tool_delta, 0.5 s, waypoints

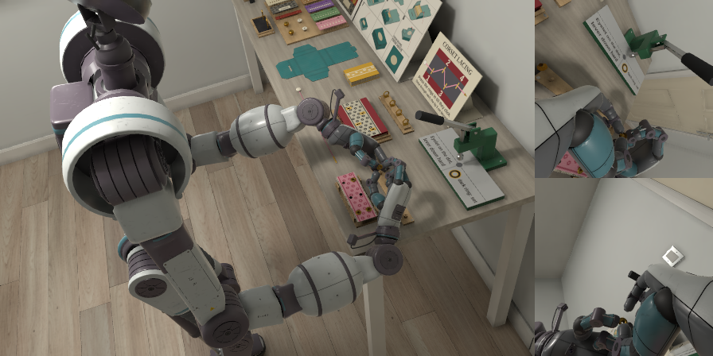R 113 1160 1081, -18 -7 98, 70 -71 7, 12, tips 24 35 133, 26 81 136, 9 55 92. L 102 1161 1075, 28 0 -96, -68 -71 -19, 0, tips 25 -49 132, 27 -79 135, 9 -55 79. Base. Camera 1293, -12 72 68, 99 17 0

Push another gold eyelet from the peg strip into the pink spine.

R500500506499500500499t500501500i500499500m500500500 L500499501500500500501t501497499i500504498m500500500 B500500500
